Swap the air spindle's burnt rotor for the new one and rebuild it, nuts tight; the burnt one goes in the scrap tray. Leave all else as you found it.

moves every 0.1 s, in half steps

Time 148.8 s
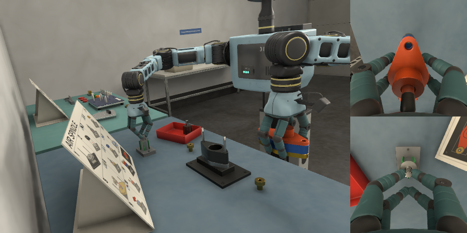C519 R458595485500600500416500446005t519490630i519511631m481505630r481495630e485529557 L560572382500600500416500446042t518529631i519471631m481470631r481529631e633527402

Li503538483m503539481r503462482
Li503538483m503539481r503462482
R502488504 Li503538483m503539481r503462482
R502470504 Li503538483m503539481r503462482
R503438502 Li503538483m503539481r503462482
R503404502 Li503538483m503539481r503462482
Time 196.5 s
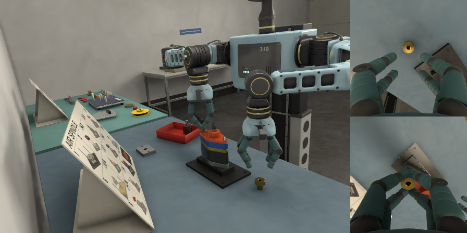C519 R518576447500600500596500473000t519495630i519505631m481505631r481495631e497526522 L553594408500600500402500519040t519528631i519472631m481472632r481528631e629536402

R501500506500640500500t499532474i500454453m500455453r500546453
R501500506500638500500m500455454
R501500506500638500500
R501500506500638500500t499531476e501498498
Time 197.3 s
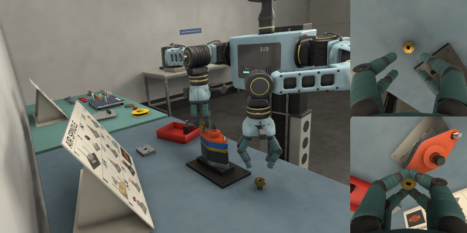C519 R518576448500600500470500405000t519496629i519505631m481505631r481495631e497525522 L553594408500600500402500519040t519528631i519472631m481472632r481528631e629536402

R501500506500638500500 L500498503
R501500506500638500500
R501500506500632500500e501496498
R501500506498620499500
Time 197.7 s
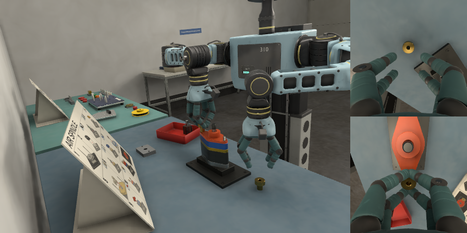C519 R518576448500600500411500454000t519496629i519505631m481505631r481495631e498524522 L553594408500600500402500519040t519528631i519472631m481472632r481528631e629536402

R501498506498608499500
R501498506500600500500
R501498506500598500500i500455454e502494497
R501500506500598500500r500544454
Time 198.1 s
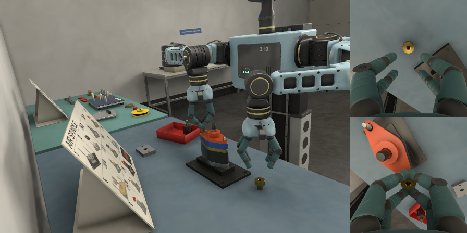C519 R518576448500600500401500511000t519496629i519505631m481505631r481496631e497523522 L553594408500600500402500519040t519528631i519472631m481472632r481528631e629536402

R501500506500598500500
R502498504500598500500
R502498504500586500500
R502498504500566500500e502496497
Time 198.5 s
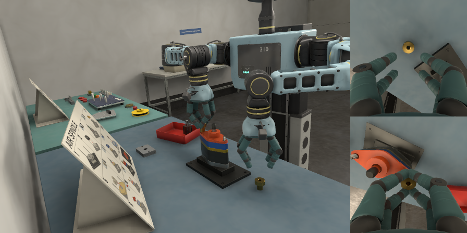C519 R518576448500600500419500559000t519495630i519504631m481505631r481496631e497523522 L553594408500600500402500519040t519528631i519472631m481472632r481528631e629536402

R500498503500490500500
Rt499532475
hold
hold
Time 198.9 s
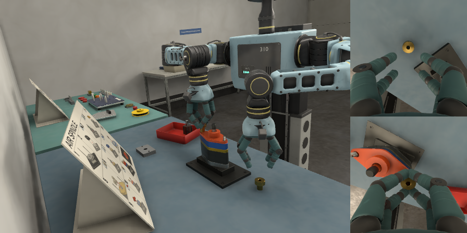C519 R518576448500600500415500552000t519496630i519504631m481505631r481496631e498523522 L553594408500600500402500519040t519528631i519472631m481472632r481528631e629536402

hold
Rt499531476i500456455m500455455r500544455 L500516503
R500496503t499523485i500464470m500464470r500535470 L503534502
R502480504t499504496i500488491m500488491r500511491 L503550502
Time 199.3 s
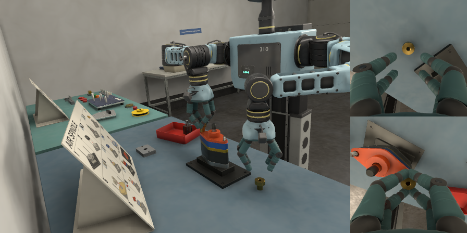C519 R518576448500600500414500552000t519495630i519505631m481505631r481496631e498523522 L553598408500600500402500519040t519528631i519472631m481472632r481528631e629537402

R500458507t499494501i500505499m500505499r500494499 L503554502
R489432524t499481501i500519500m500519500r500481500 L502550504
R479418549t499472502i500528501m500528501r500470500 L504540505t500495500i500506500m500507499r500495500
R461444583t500478501i500524501m500523501r500476501 L502526504t500489500i500512500m500513499r500489500
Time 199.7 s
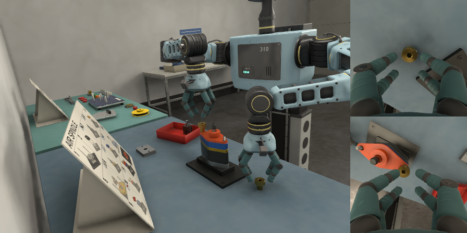C519 R516566452500600499414500552035t518473631i519524631m481524631r481474631e496519525 L553606408500600500402500519035t519525631i519475631m481475631r481526631e629540402

R443470607t500489500i500514500r500487500 Lt500489500r500489500
R435490621e453500617 Lt500498500i500504499m500505499r500496499
R436498624 Lt500497498i500507497m500506497r500494497
R448500604 Lt500493496i500514494m500511495r500489495
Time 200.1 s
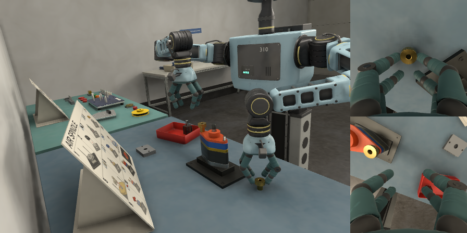C519 R505564471500600499414501552050t518467631i519533631m481533631r481467631e488519543 L553607408500600500402500519024t519520630i519480630m481485629r481516629e629541402

R462500579 L502496501
R477500548 L502482501t500490497i500515495m500510497r500490497
L502462501m500505499r500495499
R497500510 L502432501
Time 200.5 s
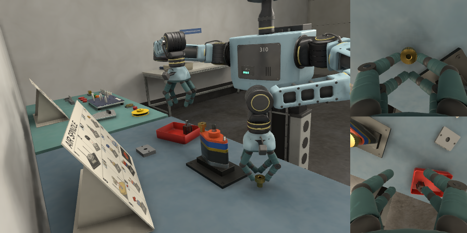C519 R501564478500600500414500551050t518467631i519533631m481533631r481467631e486520553 L553603408500600500402500519023t519519630i519481630m481494626r481507627e629540402

L502404501i500515495
L500384503
L495374506
L485374521
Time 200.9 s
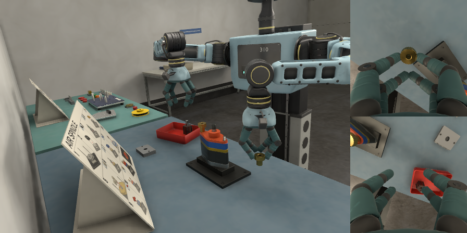C519 R501564479500600500414500552050t518467631i519533631m481533631r481467631e486520553 L553587408499600500402499519022t519519630i519481630m481494627r481507627e630535402

L470382537e453458500
Re501498496 L449410559e429462505
L433438577
L423468587
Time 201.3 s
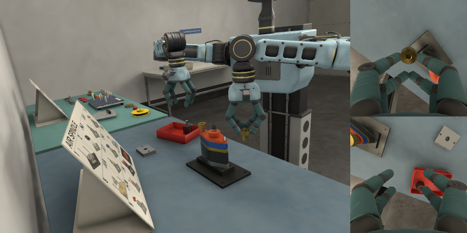C519 R501564479500600500414500552050t518467631i519533631m481533631r481467631e486519553 L544571418500600500402500519022t519519630i519481630m481494627r481507627e620529402

L423484587
L439502572
L459510552
L479510529
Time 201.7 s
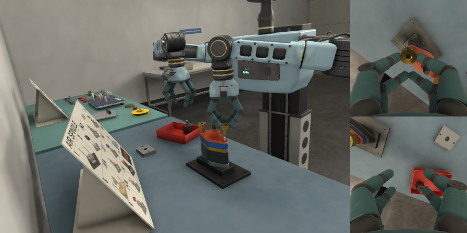C519 R501564479500600500414500552050t518467631i519533631m481533631r481467631e486519553 L534570428501600500402501519022t519519630i519481630m481494627r481507627e606528406

L492506514
hold
hold
hold
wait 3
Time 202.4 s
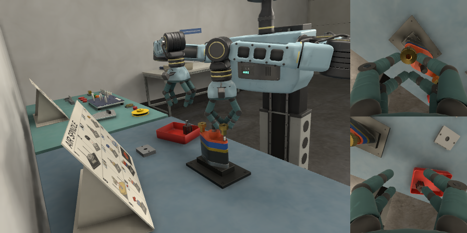C519 R501564479500600500414500552050t518467631i519533631m481533631r481467631e486519553 L533571430500600500402500519022t519519630i519481630m481494627r481507627e605528406

L503500500
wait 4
L502502501
L500508503
L502512504
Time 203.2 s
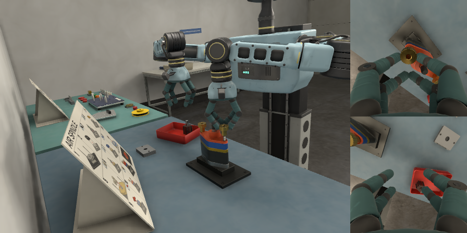C519 R501564479500600500414500552050t518467631i519533631m481533631r481467631e486519553 L533572429500600500402500519022t519519630i519481630m481494627r481507627e605529406

L502512504
L503512502
L502510501
hold
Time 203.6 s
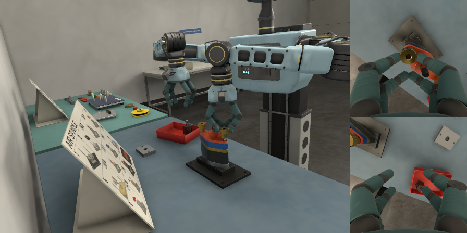C519 R501564479500600500414500552050t518467631i519533631m481533631r481467631e486519553 L533574430500600500402500519022t519519630i519481630m481494627r481507627e605530406

hold
hold
L510500500500546500500
L516500495500594500500
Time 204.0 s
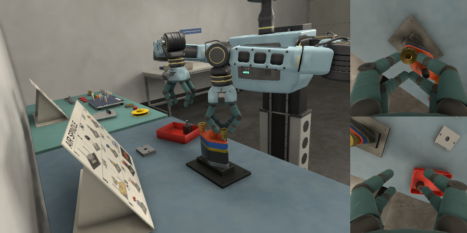C519 R501564479500600500414500552050t518467631i519533631m481533631r481467631e486519553 L533575430500600500403500524022t519519630i519481630m481494627r481507627e605530406

L521500488500630500500
L521502485500642500500
L519502481500644500500
L512500477500646500500
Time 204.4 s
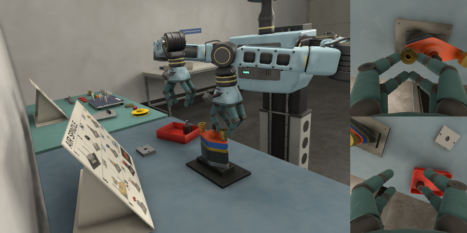C519 R501564479500600500414500552050t518467631i519533631m481533631r481467631e486519553 L537575427500600500448500585023t519519630i519481630m481494627r481507627e609531405

L506500475500646500500
L501500476500648500500
L495500476500648500500
L491500478500646500500
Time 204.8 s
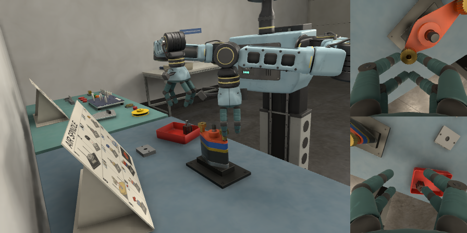C519 R501564479500600500414500552050t518467631i519533631m481533631r481467631e486519553 L537575423500600500530500595022t519519630i519481630m481494627r481507627e610531404

L487500481500646500500e492492501
L482500484500646500500
L478498489500648500500
L478500493500640500500t500493498i500512496
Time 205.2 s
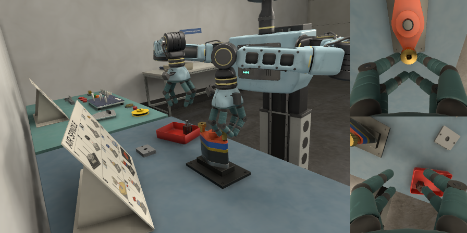C519 R501564479500600500414500552050t518467631i519533631m481533631r481467631e486519553 L534575420500600500591500541022t519519630i519481630m481494627r481507627e609530405

L484500498500598500500t500498500i500504499m500501500r500499500
L494498501500546500500t500501500i500499500m500499500r500501500
L504494501500488500500t500503500i500497500m500497500r500503500
L510488503499442502500
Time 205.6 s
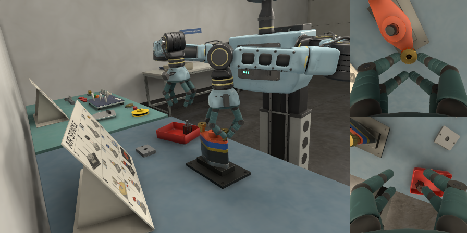C519 R501564479500600500414500552050t518467631i519533631m481533631r481467631e486519553 L532575419500600500600500502025t519521630i519480630m481493627r481508627e607530405

L516478509499402502500
L517472515500374500500t500497501i500503501m500492504r500506504
L512472521500358500500m500493504r500506504
L503476522500350500500t500496500i500504500
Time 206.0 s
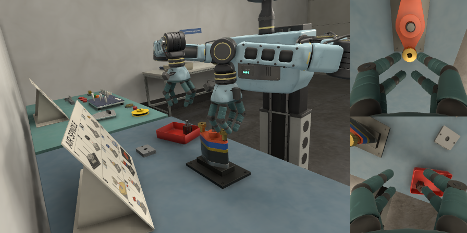C519 R501564479500600500414500552050t518467631i519533631m481533631r481467631e486519553 L534571421500600500577500564025t519521631i519480631m481486630r481514630e608529405

L495484521500348500500t500499500i500501500
L490490517500348500500t500496499i500506498m500505499r500495499
L489496512500348500500t500497500i500503500m500499500r500501500e482488507
L492498507500348500500t500496499i500505499m500505499r500495499e486490505
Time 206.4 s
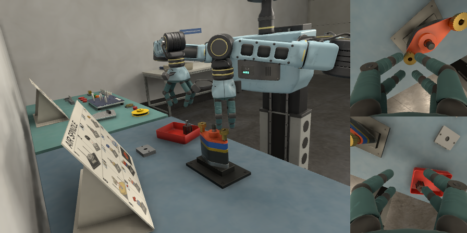C519 R501564479500600500414500552050t518467631i519533631m481533631r481467631e486519553 L533570424500600500500500600017t519517631i519484630m481487630r481514630e606528406

L495498504500348500500t500501501i500498501m500498501r500502501
L499498502500348500500t500500501i500499501m500498501r500502501
L500498503500348500500
L502498501500348500500t500499500
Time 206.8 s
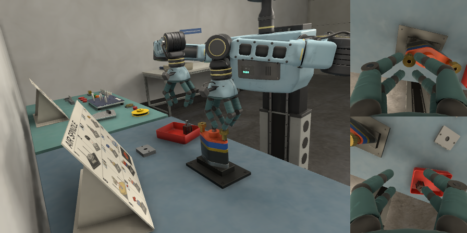C519 R501564479500600500414500552050t518467631i519533631m481533631r481467631e486519553 L532569424500600500423500564017t519516632i519484631m481485631r481515631e605527406

L503498502500348500500
L503498502498348499500m500499500
L503498502498348499500
L500498503498348499500
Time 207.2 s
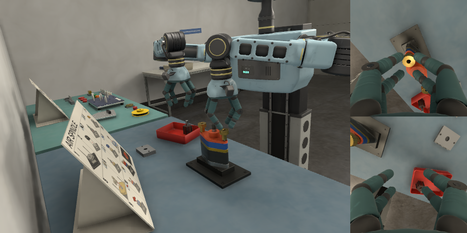C519 R501564479500600500414500552050t518467631i519533631m481533631r481467631e486519553 L532569424500600500402500481016t519516631i519484631m481484631r481516631e606527406

L500498503500348500500
L502498501500348500500e496492502
L502498501500348500500
L502498501500348500500
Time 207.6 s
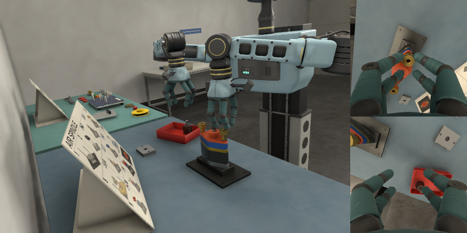C519 R501564479500600500414500552050t518467631i519533631m481533631r481467631e486520553 L532569424500600500452500412016t519516631i519484631m481484631r481516631e606526406

L502502501500348500500
L502510501500348500500
L503520502500348500500
L503524502500354500500
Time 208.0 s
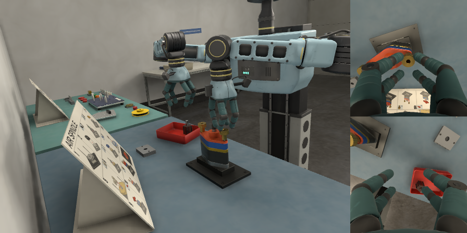C519 R501564479500600500414500552050t518467631i519533631m481533631r481467631e486520553 L532571424500600500537500407016t519516631i519484631m481484631r481516631e606526406

L502524501500382500500
L502520501500418500500
L502512501500454500500
hold
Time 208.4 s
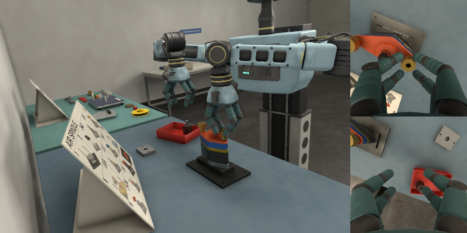C519 R501564479500600500414500552050t518467631i519533631m481533631r481467631e486520553 L532574424500600500579500439016t519516631i519484631m481484631r481516631e606528406

hold
hold
hold
Lt500494500i500506500m500505500r500495500
hold
